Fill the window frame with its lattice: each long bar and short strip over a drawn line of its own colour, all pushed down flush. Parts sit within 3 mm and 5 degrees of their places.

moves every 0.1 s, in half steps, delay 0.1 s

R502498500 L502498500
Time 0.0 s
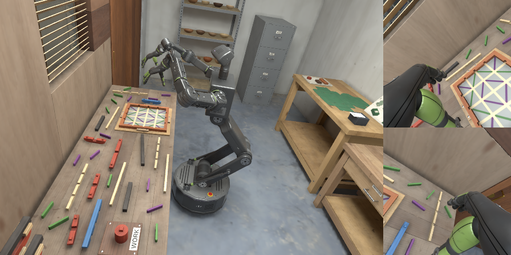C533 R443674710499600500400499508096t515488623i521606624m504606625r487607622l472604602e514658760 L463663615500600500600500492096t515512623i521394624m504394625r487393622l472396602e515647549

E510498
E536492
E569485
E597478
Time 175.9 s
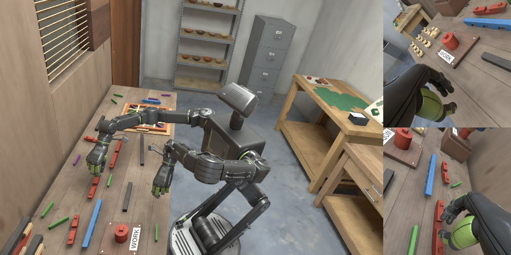C533 R421722457499600495476495403016t515531624i524562625m507562625r490540566l479539560e466687544 L495722437500600498526502597017t515469625i523437625m506437625r490459566l479461559e540647404

B530559541
B529557539
B527553537
B525548533
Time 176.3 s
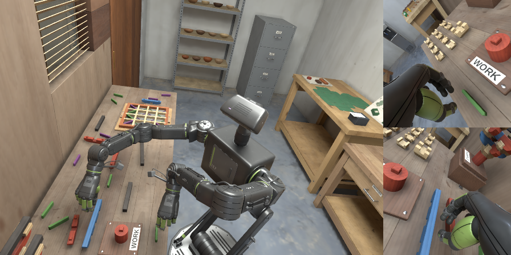C533 R430722410500600496487496401016t515531624i524562625m507562625r490540566l479539560e464687503 L505722399500600498514502599017t515469625i523437625m506437625r490459566l479461559e554647372

B521541529
B518533523
B513523516
B508514510
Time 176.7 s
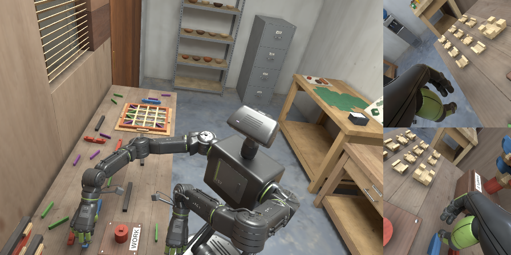C533 R438722382500600496495496400016t515531624i524562625m507562625r490540566l479539560e465687478 L514722376500600498507502600017t515469625i523437625m506437625r490459566l479461559e564647353

hold
hold
hold
hold
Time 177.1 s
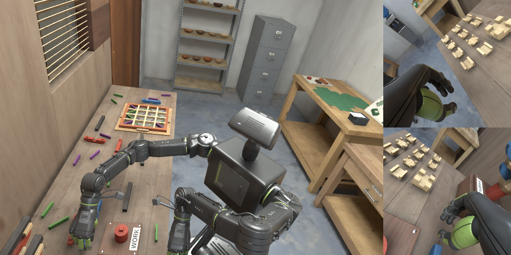C533 R438722381500600495495495400016t515531624i524562625m507562625r490540566l479539560e465687476 L514722376501600498507502600017t515469625i523437625m506437625r490459566l479461559e565647352

hold
hold
hold
hold
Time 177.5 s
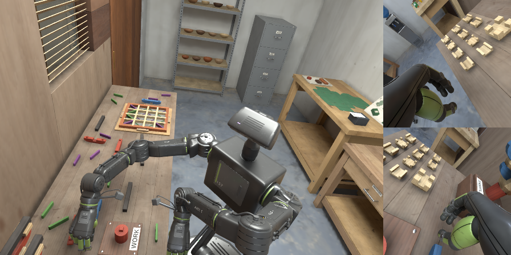C533 R438722380500600495495495400016t515531624i524562625m507562625r490540566l479539560e465687475 L514722375501600498506502600017t515469625i523437625m506437625r490459566l479461559e565647352

hold
hold
R482498522499518501500t500498500i500502500m500503500 L495500510500518500500t500502500i500498500m500498500
R458498546496540501500 L488500519501538501500
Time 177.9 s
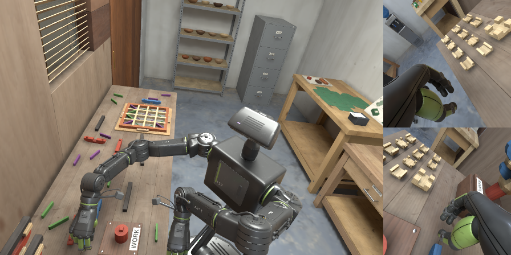C533 R436722382500600495490495401017t515531624i524563625m507563625r490540566l479539560e465687477 L513722376501600498511502599018t515470625i523437625m506437625r490459566l479461559e565647352

R443498565496552501500 L485500528501552501500
R440498571494556503500 L482498530501558501500
R439500572494558503500 L480500529500558500500e512498489
R437500571496560504500 L480500529501558501500e512498492
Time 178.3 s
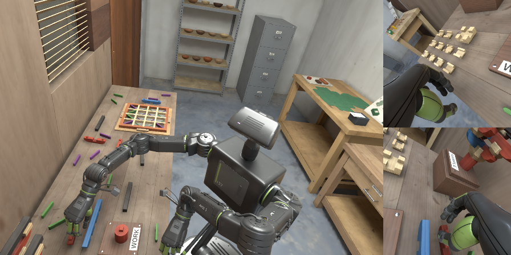C533 R421722398495599491447490416020t514529624i524564625m507565625r490540566l479539560e464687492 L508723383500600498555502584021t515471625i523435625m506435625r490459566l479461559e567647350

R437498568496560504500 L480500529503558500500e513502488
R437498571496560504500 L480500529503560500500e513508485
R437500571497560506500 L480500532501560501500e512508486
R439500569498560504500 L480500532501558501500
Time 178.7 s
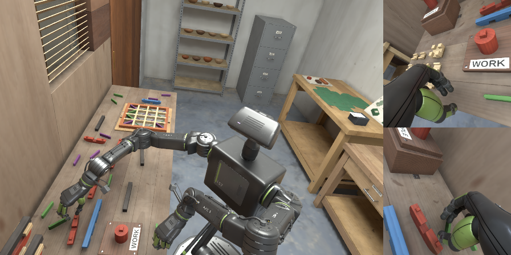C533 R408723412489599492419486443020t514529624i524564625m507565625r490540566l479539560e465687499 L504723389500600499583501556021t515471625i523435625m506435625r490459566l479461559e570647347

R437498568498560504500 L482502530501558499500
R436498569498560507500 L482502527501556499500
R437500568500558508500e496496487 L485510525501548501500
R440502565501556507500e497492481 L489514518501536501500
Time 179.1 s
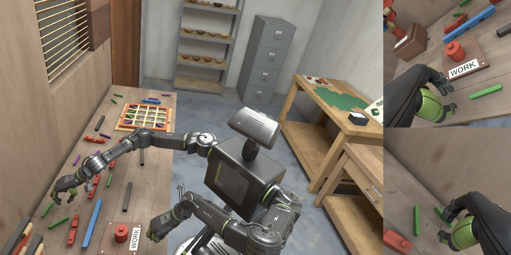C533 R392723429481598498402481489020t514529624i524564625m507565625r490540566l479539560e465687500 L499725395500600500599500516021t515471625i523435625m506435625r490459566l479461559e571651345

R449506554500548506500e497500476 L495510510501520501500
R463512542501538504500
R482510522501520501500
R498502507501506501500 L504498499500500500500
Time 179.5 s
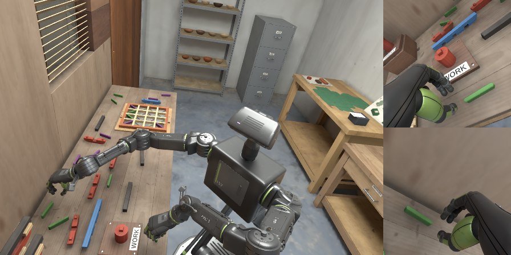C533 R385726436480598502403480511020t514529624i524564625m507565625r490540566l479539560e465687495 L498726396500600500599500510021t515471625i523435625m506435625r490459566l479461559e571652344

hold
R503496500
hold
R502498496 L501498504
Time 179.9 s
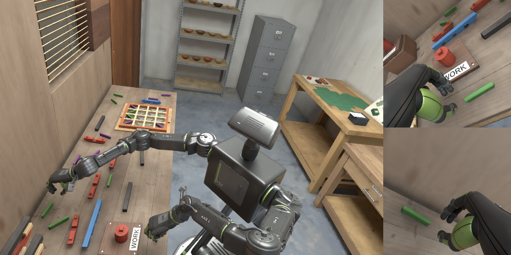C533 R385726437479598503403479511020t514529624i524564625m507565625r490540566l479539560e465687495 L498726396500600500599500510021t515471625i523435625m506435625r490459566l479461559e571652344

R491508481 L499502525
R478520464 L496508549500498500500e462500529
R470528455 L493522555
R470532455 L495534548
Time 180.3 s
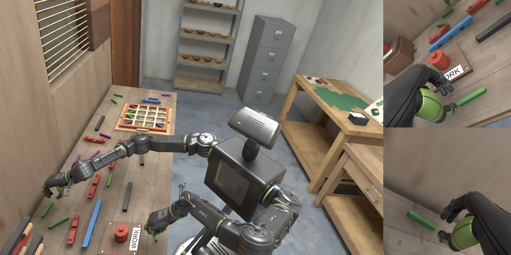C533 R380730430480598503403479511020t514529624i524564625m507565625r490540566l479539560e464688485 L497729404500600500599500511021t515471625i523435625m506435625r490459566l479461559e564653349

R479536465 L500544530
R490536477 L504546513
R498530491 L504538504
R501524499t501505500i500497500m500495500 L504528502t500493500i500505500m500505500
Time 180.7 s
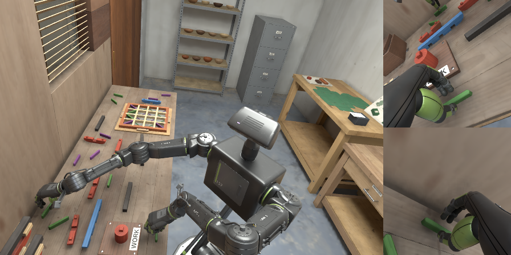C533 R376738425479598503403479511020t514529624i524564625m507565625r490540566l479539560e466691475 L496738408500600500599500511021t515471625i523435625m506435625r490459566l479461559e560660352

R504514502 L503516500
R503506500i500497500m500495500 L503508500t500493500i500505500m500505500
Rt500504500i500497500m500495500 Lt500494500i500506500m500505500
R503498500500498500500i500497500m500495500 Lt500494500i500505500m500505500
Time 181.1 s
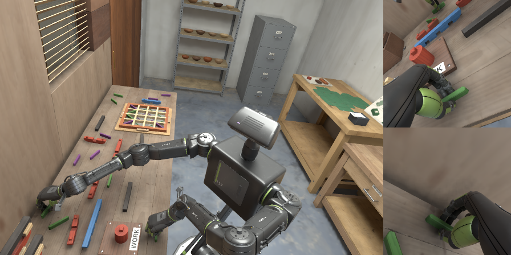C533 R376741425479598503403479511010t515534624i524560625m507559625r490540566l479539560e466692475 L496741408500600500599500511008t515464625i524441626m506441625r490459566l479461559e559662352

Rt500503500i500496500m500495500 Lt500497499i500501500m501500500
Rt500499500i500496501m499500500 Lt501493497i499502498m500501498r500500499
Ri500496500 Lt501490496i499504498m500503498r500500497l500500497
Rt500505499i499500500m499497499 L501496499t501491497
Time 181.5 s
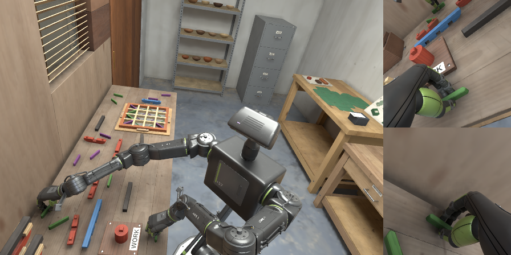C533 R376741425479598502403479510008t515534625i524557626m506558626r490540566l479539560e466692475 L496741408500600500599500511006t515463625i524442625m506441625r490459565l479461559e559662352

Rt501510497i499499498m500495498r500500497l500500497 L501488499r500500497e501490501
R504494502 L503464500r500500497l501500498e506470503
R504486502i500497499m500495498r500500497l501500497 L503440497l501499498e514456501
R506464503t500507498r500500497l501501498 L498426477m500504498r500500497l500499498e527452491
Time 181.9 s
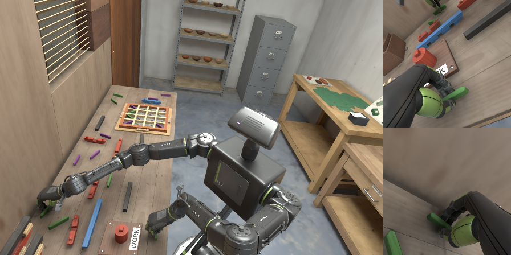C533 R376740425479598502403479510006t516536624i524559625m506557625r490540563l479539557e466692475 L496734408500600500599500511006t515462624i524442626m506441625r490459561l479461555e561657352

R510444508r500500497l501501498 L494426454500498500500
R523438522r500500497l500500498 L488446433r500499497l500499498
R535444541r500500497l500500498e492478575 L485470424
R539450551 L491488451
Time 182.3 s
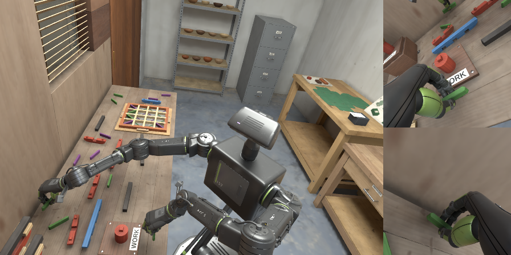C533 R380729430479598502403479510006t516536624i524558625m506556625r490540560l479540554e464688486 L494723395500600500599500512006t515462624i524442626m507441625r490459558l479459553e570651346

R537458550 L498494483
R527474532r499501499l500501499
L503498500
hold
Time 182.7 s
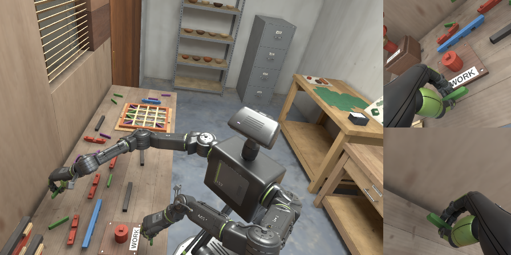C533 R385723437479598502403479510006t516536624i524558625m506556625r490541558l478541553e464686496 L493722393500600500599500512006t515462624i524442626m507441625r491459558l479459553e571651345

Rr500502499
hold
hold
hold
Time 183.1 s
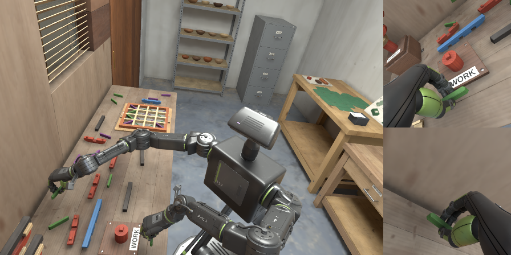C533 R385723436479598502403479510006t516536624i524558625m506556625r490543557l479541552e464686496 L493723393500600500599500512006t515462624i524442626m507441625r491459558l479459553e571651345

hold
B499498498
B494491491
B487481480
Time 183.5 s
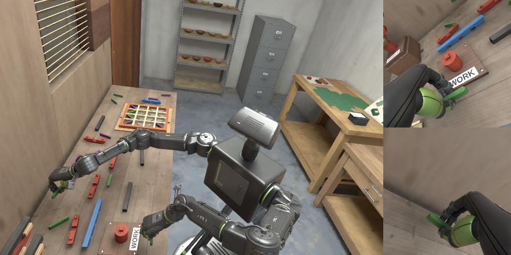C533 R385723439479598503403479511006t516536624i524558625m506556625r490543557l479541552e465686499 L492723395500600500599500511006t515462624i524442626m507441625r491459558l479459553e569651347

B480471470
B474463461
B469456455
B464451449
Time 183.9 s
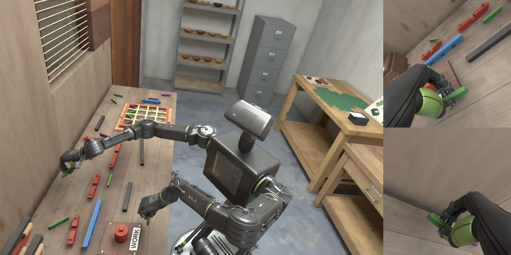C533 R383723481480598505405479522006t516536624i524558625m506556625r490543557l479541552e469686531 L485722425500600500600500500006t515462624i524442626m507441625r491459558l479459553e556650368

B462448445
B462448444
B462448445
B464451448
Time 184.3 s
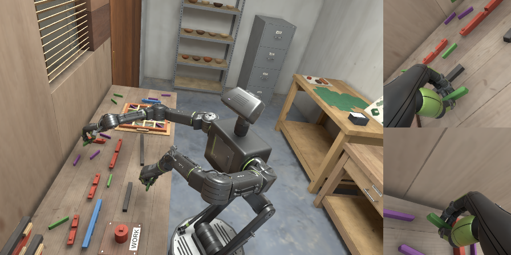C533 R390723550481598508410479539006t516536624i524558625m506556625r490543557l479541552e481686577 L480722476500600500598500481006t515462624i524442626m507441625r491459558l479459553e541651402

B467455452
B472461458
B478468466
B484477476
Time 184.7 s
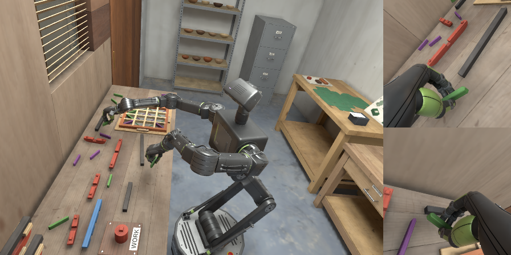C533 R400723589482598510415479549006t516536624i524558625m506556625r490543557l479541552e496686610 L481722506500600499596500471006t515462624i524442626m507441625r491459558l479459553e533651429

B491487487
B497495494
B501494494
Rt499507498 B502485488
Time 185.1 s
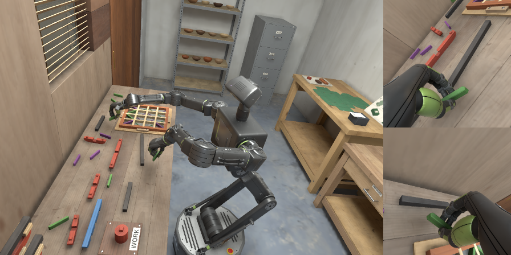C533 R403723598482598511417479551006t516536624i524558625m506556625r490543557l479541552e500686617 L482722512500600500595500468006t515462624i524442626m507441625r491459558l479459553e531651436

B501475480
B501466472
B501458465
B501452460
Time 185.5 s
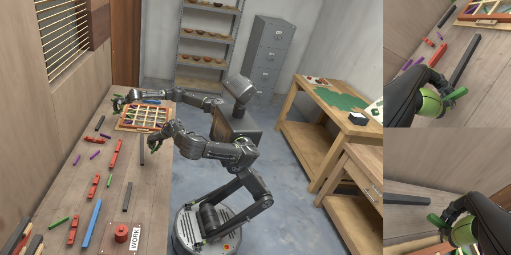C533 R406723632484598513422479559006t515536624i524558625m506556625r490543557l479541552e503686638 L476722539500600500591500459006t515462624i524442626m507441625r491459558l479459553e519651455

B501448457
Lt502493498i499505498m499504498r499499499 B501446454
B501444452
B501443452
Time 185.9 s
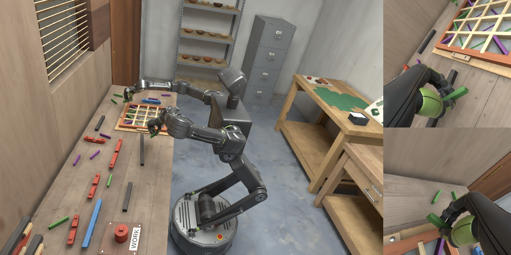C533 R415723680486598515431479569006t515536624i524558625m506556625r490543557l479541552e513686672 L472723578500600500585500447006t516463625i524442625m506442625r490458557l479459553e504651488

B501444453
B501447455
B501451459
B501457464
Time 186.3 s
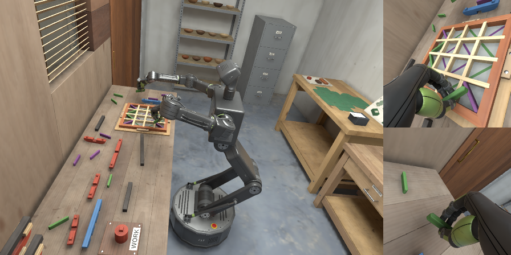C533 R431723724487598516440479578006t515536624i524558625m506556625r490543557l479541552e527686703 L474723615500600500577500436006t516463625i524442625m506442625r490458557l479459553e493651522

B501463469
B501471475
B501480483
B500488490
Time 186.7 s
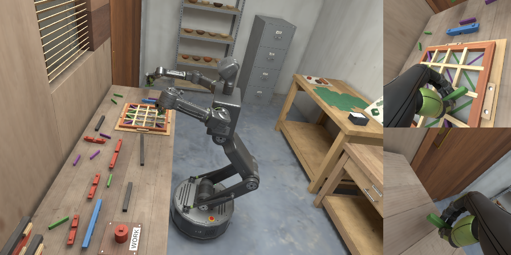C533 R441723744489598517446479581006t515536624i524558625m506556625r490543557l479541552e537686720 L477722633500600499573500431006t516463625i524442625m506442625r490458557l479459553e489651542

hold
Lt500492498m500503499
hold
hold
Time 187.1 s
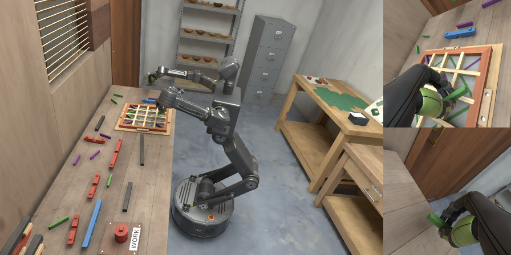C533 R442723744489598518446479581006t515536624i524558625m506556625r490543557l479541552e538686721 L477722633500600500572500431006t515463625i524442625m506441625r490458557l479459553e489651543

hold
hold
hold
hold
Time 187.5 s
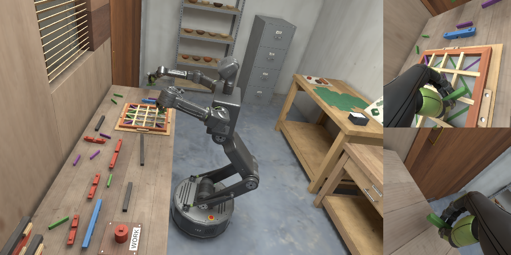C533 R442723745489598517446479582006t515536624i524558625m506556625r490543557l479541552e538686722 L477723634500600500572500431006t515463625i524442625m506441625r490458557l479459553e489651544

hold
hold
L483500475498500502500
L461500450496500504500
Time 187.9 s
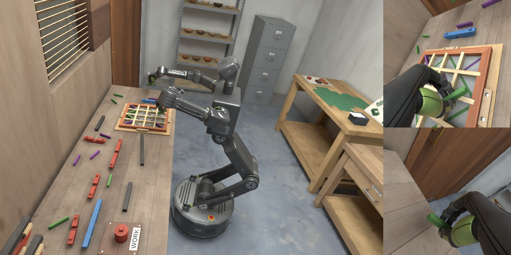C533 R442723745489598517446479582006t515536624i524558625m506556625r490543557l479541552e538686722 L474723631499600499572500431006t515463625i524442625m506441625r490458557l479459553e489651542

L444500429494500506500
L438502421494500506500e509500441
L440508421494500506500e509506447
L447516431494500506500e508510454
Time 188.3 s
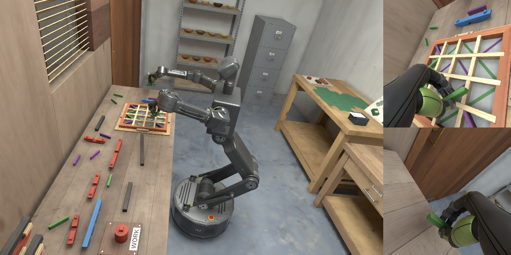C533 R442723745489598517446479582006t515536624i524558625m506556625r490543557l479541552e538686722 L463724617495600495572500431006t515463625i524442625m506441625r490458557l479459553e491652529

L461526448
L476530467496500504500
L489522483
hold
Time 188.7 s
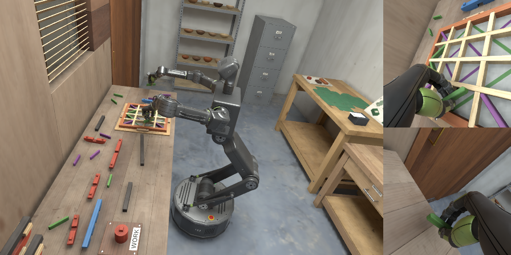C533 R442723745489598517446479582006t515536624i524558625m506556625r490543557l479541552e538686722 L456730609493599492572500431006t515463625i524442625m506441625r490458557l479459553e491655525

L502498498
hold
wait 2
L508502498500496498500
L512504499500492498500
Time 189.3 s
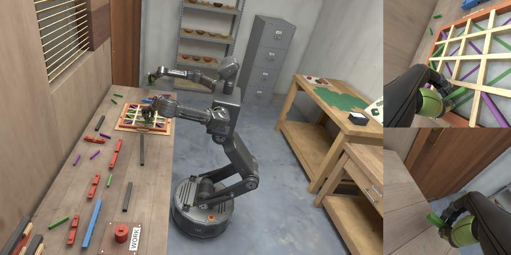C533 R442723745489598517446479582006t515536624i524558625m506556625r490543557l479541552e538686722 L457730608493599492573499432006t515463625i524442625m506441625r490458557l479459553e491655525

Rt500506498i499496498 L510504500500494498500
L506506498
L504508498
L504512498
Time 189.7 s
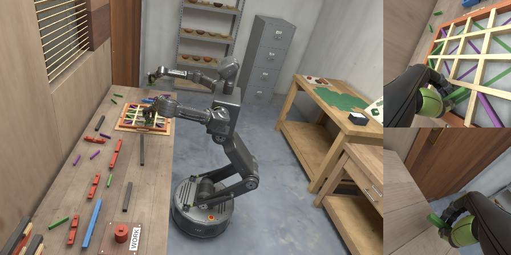C533 R442723745489598517446479582006t515535624i524557625m506556625r490543557l479541552e538686722 L458731609494599491575499434006t515463625i524442625m506441625r490458557l479459553e491656525

Rt501508498i500498499 L506510502
L506506504
L504504504
L504508500
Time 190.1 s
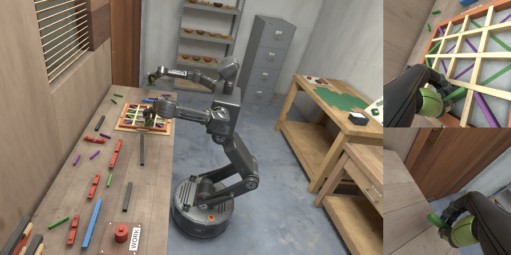C533 R442723745489598517446479582006t516535624i524557624m506556625r490543557l479541552e538686722 L458734609494599491575499434006t515463625i523442625m506441625r490458557l479459553e490657526

L502512496504500496500
L500514494508500494500t502492498i500504500
L498516494510500492500
L498516494510500492500
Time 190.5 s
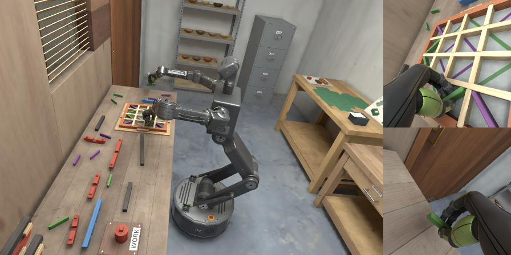C533 R442723745489598517446479582006t516535624i524557624m506556625r490543557l479541552e538686722 L458737609497600495575498433006t515463625i524442626m506441625r490458557l479459553e490660524

L500510496508500494500
Rt500507498 L500502496
hold
hold
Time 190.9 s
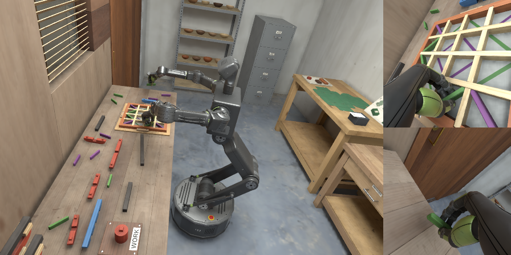C533 R442723745489598517446479582006t516535624i524557624m506556625r490543557l479541552e538686722 L458738609501600499574499433006t515463625i524442626m506442625r490458557l479459553e490662523

R500498458500496498500 Lt501495499i500502499m500501500
R498496416498494496500 Lt500499500i500499500m500499500
R496496388498492494500 L500496496t500502500i500497500m500497500
R496496378498492492500 L502488496t500504499i500496500m500495500e502486504
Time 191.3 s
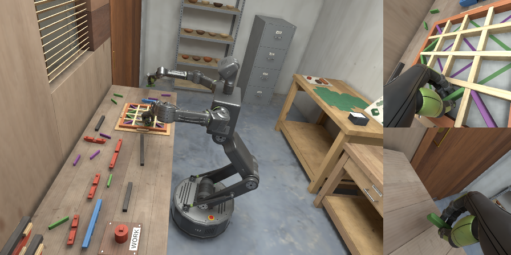C533 R441723731490598516442481580006t516535624i524557624m506556625r490543557l479541552e536687720 L458738609501600499574498433008t515465625i524441626m506442624r490458557l479459553e490662523

R498498374498490490500e463498472 L500476498t500507499i500494499m500492500r500500502l500500502
R498496372498490492500e458498466 L500466498t500505500i500496500m500493501l500500503
R498494372498490492500e456500460 L502458498t500502500i499499500m500499501r500503504
R498496370498490492500e449504450 L504452498m500503501r500503504l500500503
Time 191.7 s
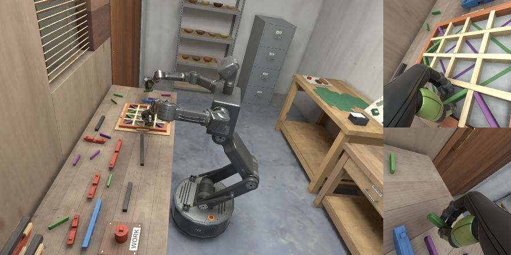C533 R440723707494599514437485576006t516535624i524557624m506556625r490543557l479541552e527687713 L458733609501600499575498433020t514470625i524436626m506434625r490458559l478459555e491657523

R496498372498492492500e447498445 L502446498m500503500r500502504
R496500374498492492500 L502448498t500499500
R496502380498490492500 L502468500r500500502l500500501
R499508392498492492500 L502488500l500501501
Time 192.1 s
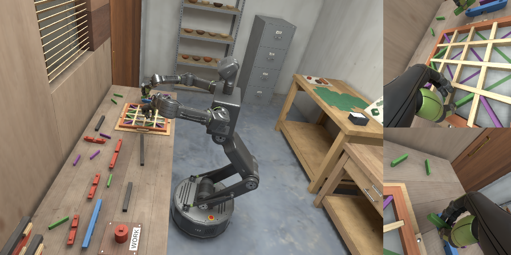C533 R439723676500599512430491571006t516535624i524557624m506556625r490543557l479541552e517687701 L458722609501600499575499433017t515469625i523437626m506437625r490461564l478459557e493652521

R500522416500494494500 Lr500499501
R499532442500496496500 Lr500499501
R501522474 Lr500499501l501501501
R502506494
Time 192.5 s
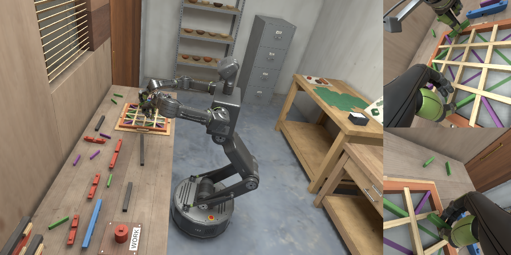C533 R439729663503599512428494569006t516535624i524557624m506556625r490543557l479541552e512690692 L458722609501600499575499433017t515469625i523437626m506437625r490460565l478460558e493652521

hold
Ll500500501
hold
hold
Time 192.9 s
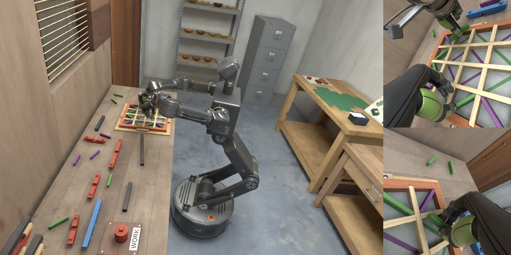C533 R439729663503599512428494569006t516535624i524557624m506556625r490543557l479541552e512690692 L458722609501600499575498433017t515469625i523437626m506437625r490460566l478461560e493652521

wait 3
R504500500500494500500
R504504500500488498500t499507498i499498500
R504504502500486496500
R504504502498488498500
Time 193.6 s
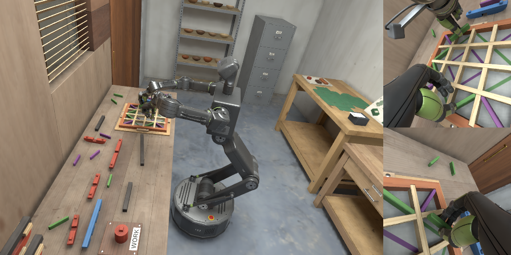C533 R439730663503599512424495565006t515535624i524558625m506556625r490543557l479541552e513691694 L458722609501600499575498433017t515469625i523437626m506437625r490460566l478461560e493652521

R502504500498492498500
R502506500
R502508500 L502498500
R502512498
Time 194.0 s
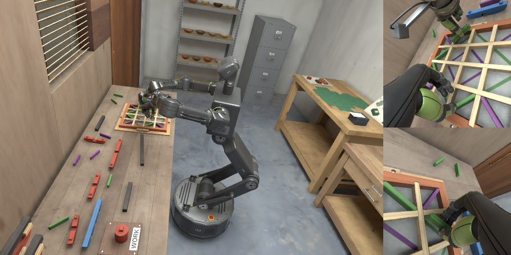C533 R439731663504599512421496561006t515535624i523558625m506556625r490543557l479541552e514692695 L458722609501600499575498433017t515469625i523437626m506437625r490460566l478461560e493652521

R498510496
R496506494
R498504496
R502506498500498502500e500500500
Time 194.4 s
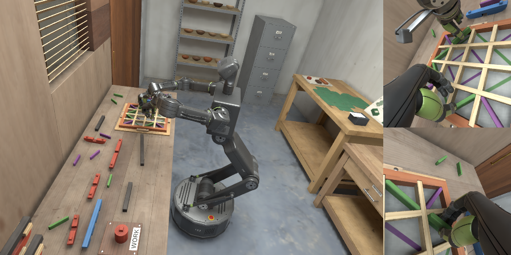C533 R438734663504599512421496561006t515535624i523558625m506556625r490543557l479541552e513693694 L458722609501600499575498433017t515469625i523437626m506437625r490460566l478461560e493652522

R504510500496498504500e504502508
R506512502492500506500
R506518504490500508500
R506518504491500510500 L502498500
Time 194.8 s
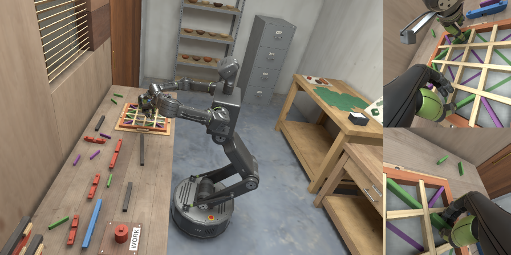C533 R439736663501600508421496561006t515536624i523558625m506556625r490543557l479541552e516694697 L458722609501600499575498433017t515469625i523437626m506437625r490460566l478461560e493652522

hold
R504502500496500502500
R502500500
R502500500500500500500
